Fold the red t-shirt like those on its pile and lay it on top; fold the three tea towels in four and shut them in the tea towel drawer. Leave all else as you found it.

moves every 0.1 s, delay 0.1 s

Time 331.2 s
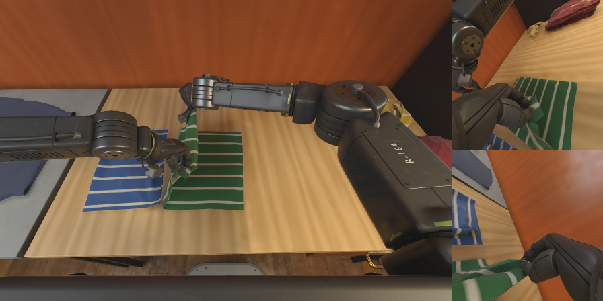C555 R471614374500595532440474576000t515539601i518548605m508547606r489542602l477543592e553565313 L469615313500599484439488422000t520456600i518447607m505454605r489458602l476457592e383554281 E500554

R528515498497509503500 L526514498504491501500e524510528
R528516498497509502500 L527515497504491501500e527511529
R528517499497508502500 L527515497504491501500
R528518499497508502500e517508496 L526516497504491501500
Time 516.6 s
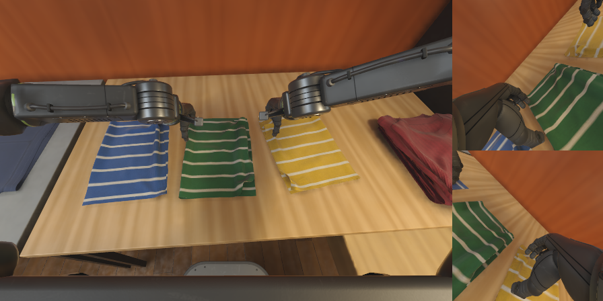C555 R533606347501600502490498600053t512506604i518572605m503572605r489573602l477575592e593523292 L471610344500600500488500401054t513494604i518427605m503428605r489427602l477425592e397552296 E500554

R558469502507504500500e536490456
R561467497508504501500e539495449
R561467492508503503500e541502443
R556470487509502505500e543511438
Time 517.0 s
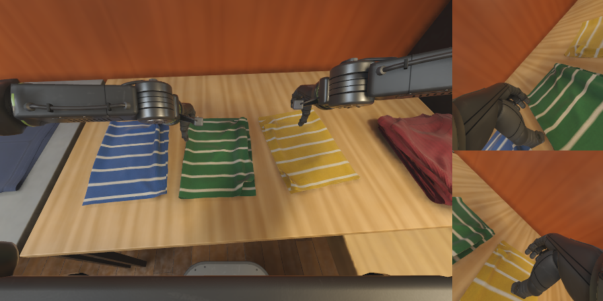C555 R551596348502600510495490599053t512506604i518572605m503572605r489573602l477575592e605520279 L471609344500600500488500401054t513494604i518427605m503428605r489427602l477425592e397552296 E500554

R549473483510500508500e542523436
R538479480511498510500e540536437
R524484479512495513500e535549443
R511490480512494515500e529561452
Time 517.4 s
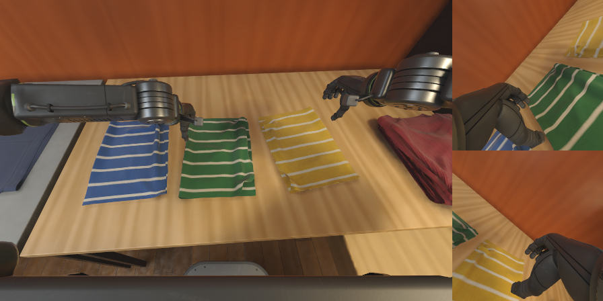C555 R568587344494598520497479598053t512506604i518572605m503572605r489573602l477575592e619526258 L471609344500600500488500401054t513494604i518427605m503428605r489427602l477425592e397552297 E500554

R506500485508498517500
R504512492503504517500e514567479
R499522498497507518500e507566493
R488527503493507518500e502563507
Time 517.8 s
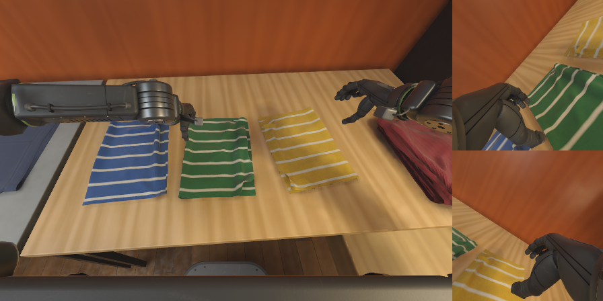C555 R571586340477593530499469595053t512506604i518572605m503572605r489573602l477575592e627546245 L471610345500600500488500401054t513494604i518427605m503428605r489427602l477425592e397552297 E500554

R474528506491505519500e496559519
R459525509490501518500e490552533
R445522511489497515500e486544544
R436518511489493511500e482532552
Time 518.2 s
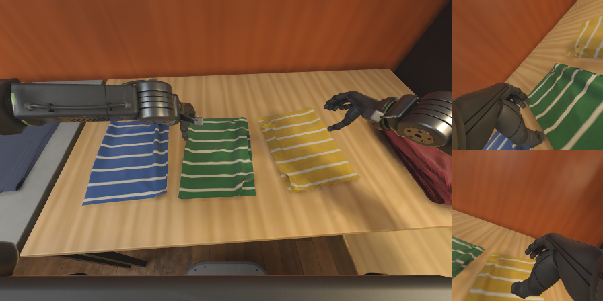C555 R565595342459588524511478597053t512506604i518572605m503572605r489573602l477575592e626564248 L471609345500600500488500401054t513494604i518427605m503428605r489427602l477425592e397552297 E500554

R430513509489491507500e478521558
R428509506490489502500e475509561
R429506502491488497500e473496562
R435504500493487493500e471484560
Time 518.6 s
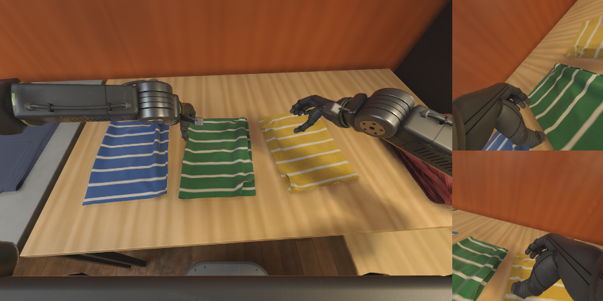C555 R544600344449586510505492600053t512506604i518572605m503572605r489573602l477575592e620573265 L471609344500600500488500401054t513494604i518427605m503428605r489427602l477425592e397552297 E500554

R443503498495488488500e471474556
R454502497497490485500e469466551
R464502498498491482500e471462544
R475501499500493481500e471459537
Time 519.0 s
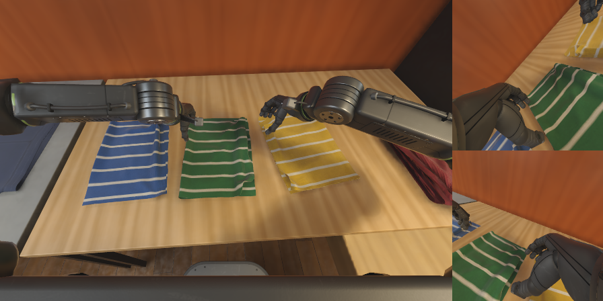C555 R525602344458591497491499600053t512506604i518572605m503572605r489573602l477575592e611567283 L471609344500600500488500401054t513494604i518427605m503428605r489427602l477425592e397552297 E500554

R484501501501495480500e472457530 Le502499501
R493500503502497481500e474458524
R499499504503499482500e477460518 Le500503500
R504497505503500483500e480463513
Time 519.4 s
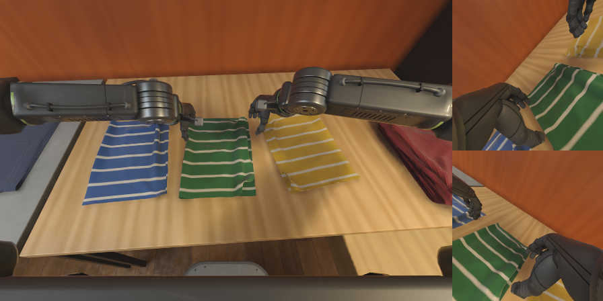C555 R519603344478597495484502599053t512506604i518572605m503572605r489573602l477575592e603554294 L471609344500600500488500401054t513494604i518427605m503428605r489427602l477425592e397551297 E500554

R506497505503501485500e481467510
R507496505503501488500e484474507
R506496504503501491500e489481504
R505497502502500494500e493487502
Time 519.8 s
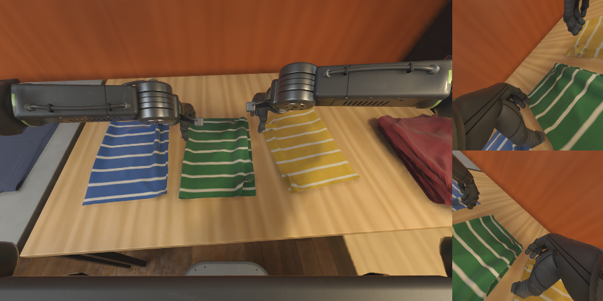C555 R521603346494600498485501599053t512506604i518572605m503572605r489573602l477575592e597543297 L471610344500600500488500401054t513494604i518427605m503428605r489427602l477425592e397552296 E500554

R503498501e494493502
Re497497501
hold
R500499499
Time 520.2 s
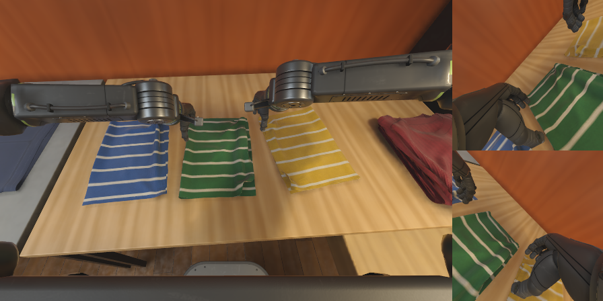C555 R522602347500600500485500599053t512506604i518572605m503572605r489573602l477575592e595540298 L471609344500600500488500401054t513494604i518427605m503428605r489427602l477425592e397552296 E500554

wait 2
R499503499500501500500 L499502499
R498509499 L499506499500499500500
R497518499500502500500 L497513500500498500500
R495526499501502500500 L496519501
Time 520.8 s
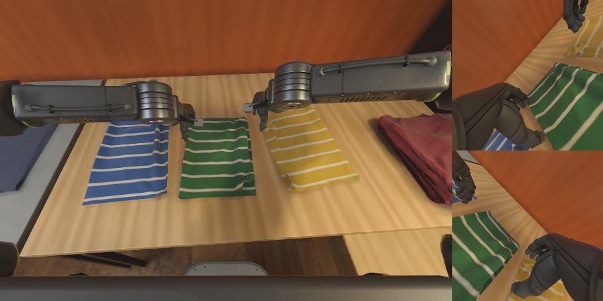C555 R522603347500600500486500599053t512506604i518572605m503572605r489573602l477575592e595540298 L471610344500600500488500401054t513494604i518427605m503428605r489427602l477425592e397552296 E500554

R494533498500503500500 L495524501500497500500
R494536498500503500500 L495526501500497500500
R493537498500503500500 L495527501500496500500
R493538498501503500500e486521511 L494528501e502513501
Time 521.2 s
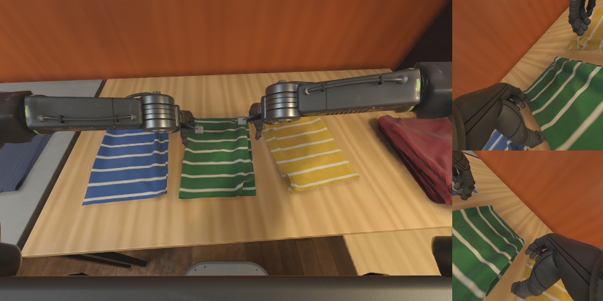C555 R520614347500600500489500599053t512506604i518572605m503572605r489573602l477575592e592545301 L469618345500600499491499400054t513494604i518427605m503428605r489427602l477425592e397556297 E500554

R493537498501503500500 L494528500501497500500e502511501
R494535498501503500500 L495526500501497500500e502511501
R495529498500503500500 L496521500
R497521499 L497514500500498500500
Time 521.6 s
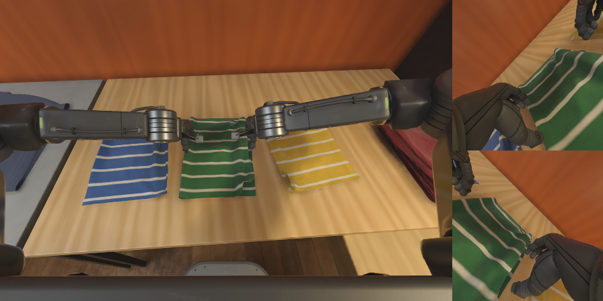C555 R518626347500600500492500600053t512506604i518572605m503572605r489573602l477575592e589552304 L467627345500600500495500400054t513494604i518427605m503428605r489427602l477425592e398560297 E500554

R498512499 L498508500
L499504499500499500500
L500501499
hold
